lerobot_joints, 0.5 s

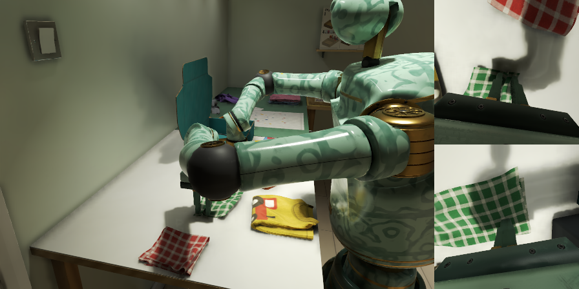R joints 104 27 -106 111 111 -91 112, 449 -86 794, 0 -1 -100, 1 -100 1, 0. L joints 99 28 -99 100 -125 95 134, 506 99 793, 0 -1 -100, 100 0 0, 19. Torso joints 211. Base. Camera 284 767 1266, 24 -90 -37, -97 -26 0
{"right_j1.pos": 103.6, "right_j2.pos": 26.8, "right_j3.pos": -105.7, "right_j4.pos": 111.2, "right_j5.pos": 110.7, "right_j6.pos": -90.7, "right_j7.pos": 111.5, "right_grip.pos": 0, "left_j1.pos": 98.6, "left_j2.pos": 27.8, "left_j3.pos": -98.8, "left_j4.pos": 99.7, "left_j5.pos": -125.2, "left_j6.pos": 95.0, "left_j7.pos": 134.4, "left_grip.pos": 17, "t1.pos": 211.3, "forward.pos": 0.0, "left.pos": 0.0, "turn_left.pos": 0.0}

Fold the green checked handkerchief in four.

{"right_j1.pos": 103.5, "right_j2.pos": 26.7, "right_j3.pos": -105.8, "right_j4.pos": 111.0, "right_j5.pos": 110.6, "right_j6.pos": -90.7, "right_j7.pos": 111.4, "right_grip.pos": 0, "left_j1.pos": 98.4, "left_j2.pos": 28.1, "left_j3.pos": -99.1, "left_j4.pos": 100.9, "left_j5.pos": -126.3, "left_j6.pos": 94.7, "left_j7.pos": 135.6, "left_grip.pos": 14, "t1.pos": 211.0, "forward.pos": -0.1, "left.pos": 0.0, "turn_left.pos": 0.0}
